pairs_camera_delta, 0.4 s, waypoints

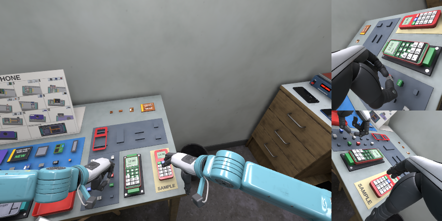R 34 225 549, -17 74 65, -63 -59 51, 96, tips 15 -12 123, 21 106 124, 4 106 125. L -208 250 579, 4 74 67, -30 65 -70, 3, tips 18 -33 107, 18 -58 108, 7 -44 63. Base. Camera 1455, 0 -71 -71

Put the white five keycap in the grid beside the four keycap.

R: position x=+0 y=+0 z=+0 | L: position x=+37 y=-12 z=+4 rotation rx=-3.7 ry=+19.0 rz=+16.4 grip=-3 thumb thumb_x=+0 thumb_y=-6 thumb_z=-3 index index_x=+1 index_y=+5 index_z=-3 middle middle_x=+0 middle_y=+0 middle_z=+0 | base forward=+0 left=+0 turn_left=+0.0
